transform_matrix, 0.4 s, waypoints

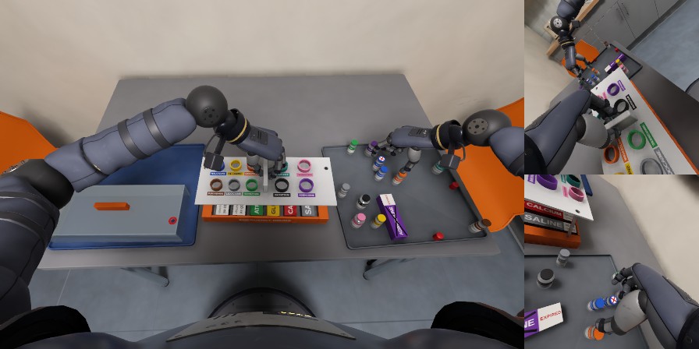R 510 -359 821, 0 0 -100, 66 75 0, 47, tips 15 5 124, 15 90 125, 6 44 75, -10 41 66, -22 39 59. L 439 -13 880, 2 -2 -100, 3 100 -2, 7, tips 15 -35 124, 24 -57 125, 7 -57 125, -10 -42 56, -22 -42 51. Base. Head -1 58. Camera 120 -1 1376, 53 0 -85, -1 -100 0
right matrix: -0.751 0.661 0.001 0.510 0.661 0.751 0.003 -0.359 0.001 0.003 -1.000 0.821; gripper: 0.047; thumb: 0.015 0.005 0.124; index: 0.015 0.090 0.125; middle: 0.006 0.044 0.075; ring: -0.010 0.041 0.066; little: -0.022 0.039 0.059
left matrix: -0.999 0.029 0.015 0.439 0.029 0.999 -0.017 -0.013 -0.016 -0.016 -1.000 0.880; gripper: 0.007; thumb: 0.015 -0.035 0.124; index: 0.024 -0.057 0.125; middle: 0.007 -0.057 0.125; ring: -0.010 -0.042 0.056; little: -0.022 -0.042 0.051
base: 0.000 0.000 0.000
head: -0.009 1.008

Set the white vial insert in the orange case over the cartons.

right matrix: -0.751 0.661 0.001 0.509 0.661 0.751 0.003 -0.359 0.001 0.003 -1.000 0.821; gripper: 0.019; thumb: 0.015 0.024 0.124; index: 0.015 0.070 0.125; ring: -0.010 0.041 0.065; little: -0.021 0.039 0.059
left matrix: -0.999 0.028 0.015 0.438 0.028 0.999 -0.017 -0.013 -0.016 -0.017 -1.000 0.869; gripper: 0.000; thumb: 0.017 -0.052 0.118; index: 0.022 -0.048 0.122; middle: 0.005 -0.048 0.121; ring: -0.011 -0.043 0.056; little: -0.021 -0.041 0.051
head: -0.011 1.008
